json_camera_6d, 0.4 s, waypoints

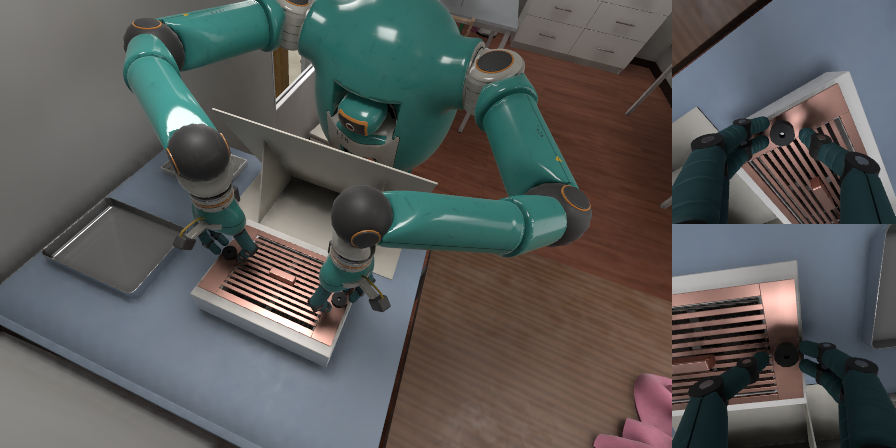R -198 48 584, -10 59 80, -89 -41 19, 32, tips 0 -25 145, 12 25 146, -12 24 147. L 5 131 550, -11 60 79, -82 40 -41, 32, tips 0 25 145, 12 -24 146, -12 -24 146. Base. Camera 606, 10 -61 -79
{"right": {"position": [-0.198, 0.048, 0.584], "rotation": [-0.438, 0.694, -0.572, -0.893, -0.408, 0.189], "gripper": 0.032, "thumb": [0.000, -0.025, 0.145], "index": [0.012, 0.025, 0.146], "middle": [-0.012, 0.024, 0.147]}, "left": {"position": [0.005, 0.131, 0.550], "rotation": [0.566, 0.691, -0.449, -0.818, 0.401, -0.413], "gripper": 0.032, "thumb": [0.000, 0.025, 0.145], "index": [0.012, -0.024, 0.146], "middle": [-0.012, -0.024, 0.146]}, "base": [0.000, 0.000, 0.000]}

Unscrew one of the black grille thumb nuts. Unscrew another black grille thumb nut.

{"right": {"position": [-0.200, 0.049, 0.584], "rotation": [-0.974, 0.105, -0.200, -0.203, -0.798, 0.568], "gripper": 0.032, "thumb": [0.000, -0.025, 0.145], "index": [0.012, 0.025, 0.146], "middle": [-0.012, 0.024, 0.147]}, "left": {"position": [0.005, 0.130, 0.550], "rotation": [-0.295, 0.739, -0.605, -0.949, -0.300, 0.096], "gripper": 0.032, "thumb": [0.000, 0.025, 0.145], "index": [0.012, -0.024, 0.146], "middle": [-0.012, -0.023, 0.146]}, "base": [0.000, 0.000, 0.000]}
